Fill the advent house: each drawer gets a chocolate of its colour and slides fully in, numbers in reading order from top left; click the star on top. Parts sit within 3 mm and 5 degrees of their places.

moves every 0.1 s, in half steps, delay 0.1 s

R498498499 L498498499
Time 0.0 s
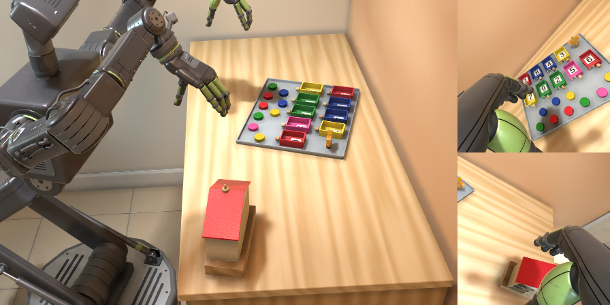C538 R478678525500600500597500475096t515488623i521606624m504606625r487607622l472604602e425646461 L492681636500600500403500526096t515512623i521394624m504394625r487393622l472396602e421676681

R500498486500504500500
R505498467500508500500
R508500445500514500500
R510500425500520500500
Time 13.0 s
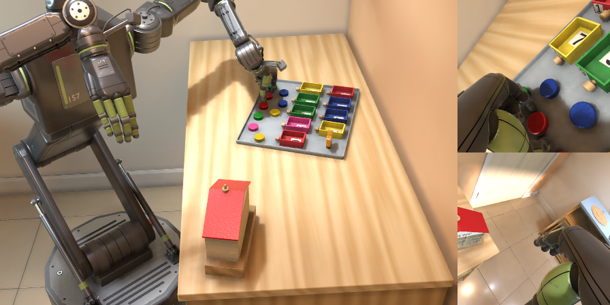C538 R439662488500600500550500413096t515488623i521606624m504606625r487607622l472604602e358633479 L522749645500600500452500412025t515482624i515425625m506457574r490460566l479461560e476667682

L498498499
hold
hold
hold
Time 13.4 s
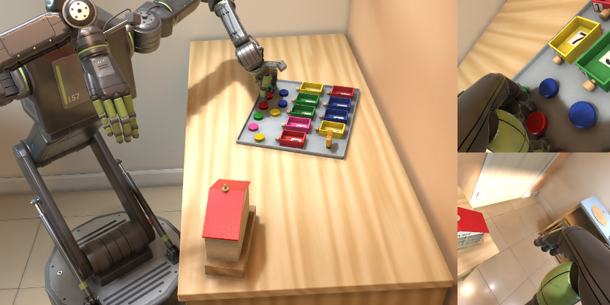C538 R439662488500600500550500413096t515488623i521606624m504606625r487607622l472604602e358633479 L522749645500600500452500412025t515482624i515425625m506457574r490460566l479461560e476667682

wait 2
Lt500499500
L498496499t500489500i500511500
L497494501t500495500i500503500m500500499l500500499
Lt501490499i501508499m500500497r500500498l500500498
Lt501486497i501513497m500500497r500500497l501500497
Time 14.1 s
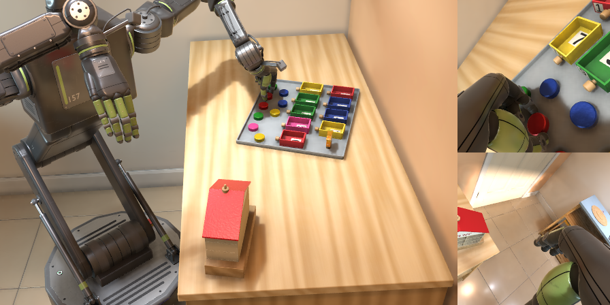C538 R439662488500600500550500413096t515488623i521606624m504606625r487607622l472604602e358633479 L522748645500600500452500412015t515474624i516431625m506457573r490460565l478461559e476666682

Lt501486497i501513497m500500497r500500497
Lm500500497r500500497l501499497
Lt501487497i502512497m500500497r500500497
Li502513497m500500497r500500497l500500498
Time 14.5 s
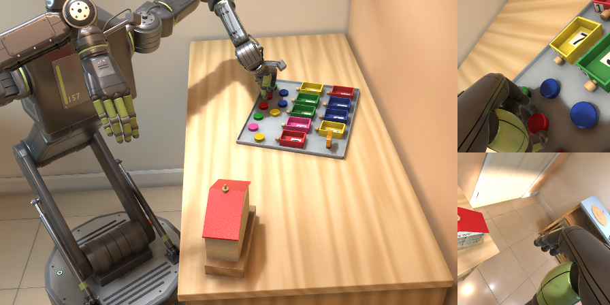C538 R439662488500600500550500413096t515488623i521606624m504606625r487607622l472604602e358633479 L522748645500600500452500412012t515472624i515433625m507457569r490460561l479460555e476666682

L498494499m500500497r500500497l500500498
L499474497
L508450498502504501500t501487496m500500497r500499498l500499498
L544442499502518501500
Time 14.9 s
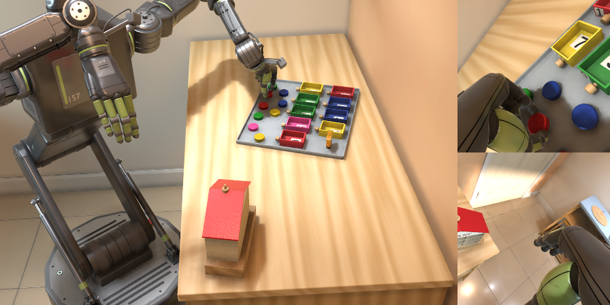C538 R439662488500600500550500413096t515488623i521606624m504606625r487607622l472604602e358633479 L523743645500600501451500413011t515472624i516433625m507457565r491460558l479460553e474666683

L587446497500534500500
L617462495500542500500m500499498r499499499l500499499
L629478496500546500500
L634492495500550500500
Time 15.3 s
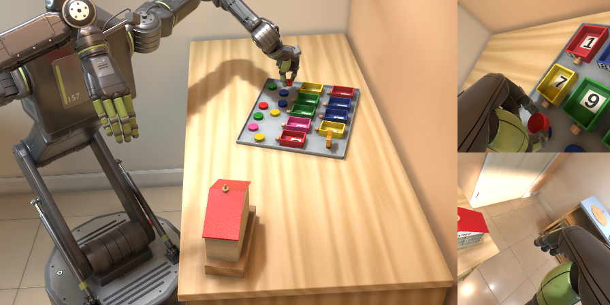C538 R439662488500600500550500413096t515488623i521606624m504606625r487607622l472604602e358633479 L546735644499600500428500430012t515472624i516433625m507456563r490459557l478459552e477666681

L634502495499552497500m500499500r500499499
L629510496499552497500
L619516496499548497500
L594514497499538497500
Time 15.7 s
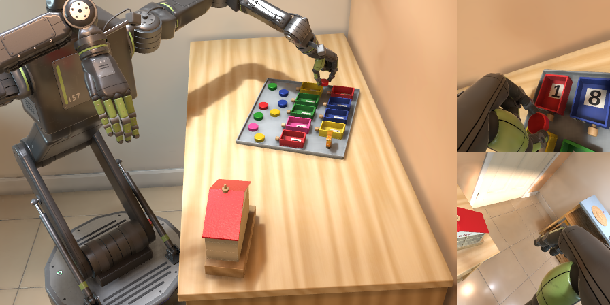C538 R439662488500600500550500413096t515488623i521606624m504606625r487607622l472604602e358633479 L574737643499600500408499461012t515472624i516433625m507455563r490458556l478458551e487670673

L564510498501526496500
L530504499
L507500500
hold
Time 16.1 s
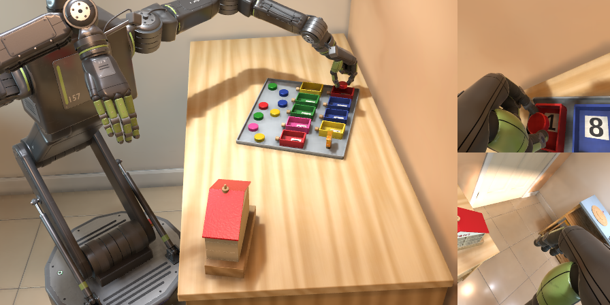C538 R440662487500600500550500413096t515488623i521606624m504606625r487607622l472604602e358633479 L583739643500600500404500472012t515472624i516433625m507455563r490458556l478458551e491672669

hold
hold
hold
L501508498500504500500
L503518499499508502500
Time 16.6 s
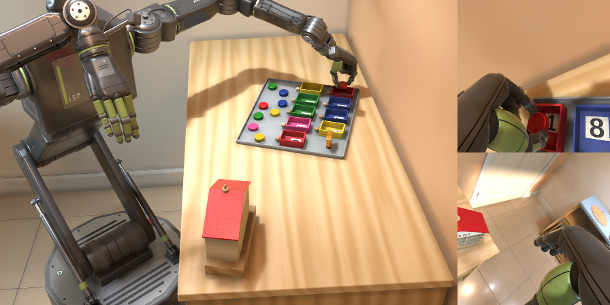C538 R439662487500600500550500413096t515488623i521606624m504606625r487607622l472604602e358633479 L583740643500600500404501473012t515472624i516433625m507455563r490458556l478458551e492672669

L503524499
L501524498500502500500
L499522497
L498518499t500490498i501510498r500499499
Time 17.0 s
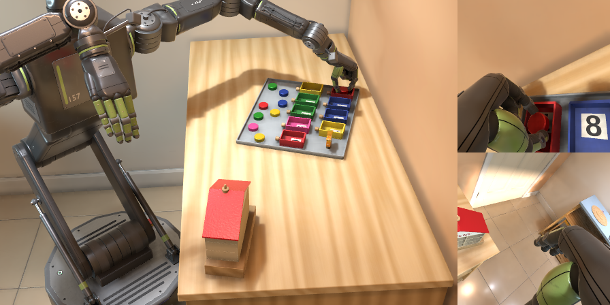C538 R440662487500600500550500413096t515488623i521606624m504606625r487607622l472604602e358633479 L584746643500600500403500476012t515472624i516433625m507455563r490458556l478458551e493673667

L497510501t500497499i500503499r500499500
Lt500501500i500499500r500501500
Lt500503500i500497500r500501500
L498496499t500503500i500497500
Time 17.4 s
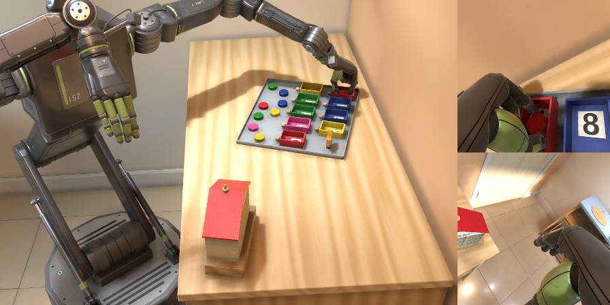C538 R440662487500600500550500413096t515488623i521606624m504606625r487607622l472604602e358633479 L584747643500600500403500476015t515474624i515431625m507455563r490458556l478458551e493674667

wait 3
Lt501501500
Li501499500
hold
Lt500502500
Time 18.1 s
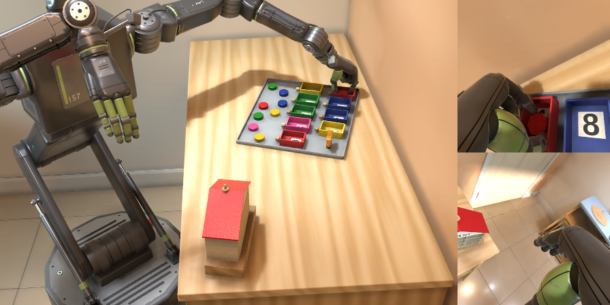C538 R439662487500600500550500413096t515488623i521606624m504606625r487607622l472604602e358633479 L584747643500600500403500476017t516475624i516430625m507455563r490458556l478458551e493674667

hold
R495498497 L497496501
R487498484500506500500 L497484501i500498500
R477500467500510500500 L497468501
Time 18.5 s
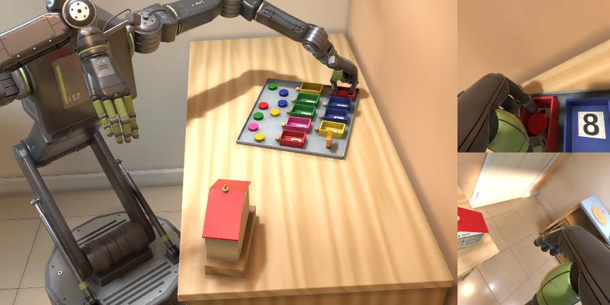C538 R439662486500600500548500412096t515488623i521606624m504606625r487607622l472604602e357634479 L584746643500600500403500476019t516476624i516429625m507455563r490458556l478458551e493673667

R460500448500516500500 L497450501t500501500i499500500m500501503r500501502l500501501
R450500439500520500500 L497440498m500502507r500501506l501503503
R454498447500518500500 L497446498m500502507l500502505
R467498463500514500500 L497462501m500500506l500501503
